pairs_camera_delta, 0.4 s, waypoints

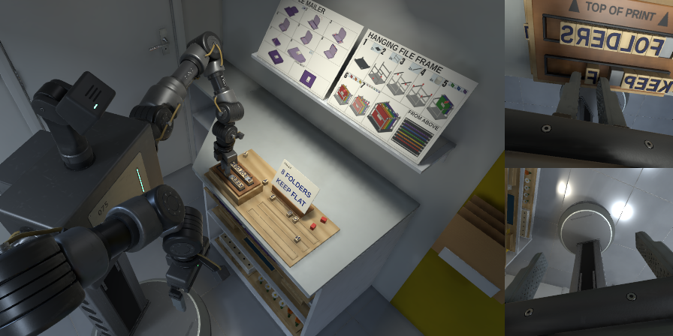R -135 260 829, -3 68 73, -33 69 -65, 110. L -110 2 1517, -4 68 73, 55 63 -55, 21. Camera 1223, 3 -68 -73

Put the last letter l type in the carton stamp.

R: position x=+0 y=+0 z=+0 | L: position x=-15 y=-44 z=+13 rotation rx=-1.2 ry=+27.2 rz=+29.4 grip=+8
